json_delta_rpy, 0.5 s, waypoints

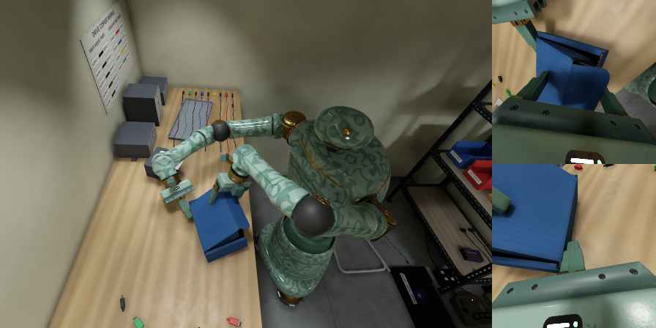R 616 -77 897, -21 79 -58, 97 25 -1, 0. L 489 -53 964, 33 0 -94, -94 1 -33, 93. Base. Camera 697 425 1714, -34 -60 -73, -91 40 10

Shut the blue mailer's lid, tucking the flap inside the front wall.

{"right": {"position": {"x": 0.1, "y": -0.2, "z": -0.3}, "rotation": {"roll": 0.1, "pitch": 0.2, "yaw": 0.2}}, "left": {"position": {"x": -13.8, "y": 0.8, "z": -35.2}, "rotation": {"roll": 0.2, "pitch": 14.4, "yaw": 0.0}, "grip": 0.89}, "base": {"forward": 0.1, "left": 0.0, "turn_left": 0.0}}
